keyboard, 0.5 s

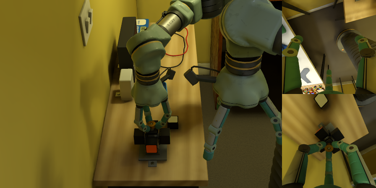R -22 757 864, 0 100 0, 31 0 -95, 18, tips 0 -17 146, 15 8 146, -15 8 146. L 147 556 600, 0 100 0, -21 0 98, 142, tips 0 82 147, 71 -41 147, -71 -41 147. Camera 862, -4 60 80, 100 7 0

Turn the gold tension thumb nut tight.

R> e51 x15
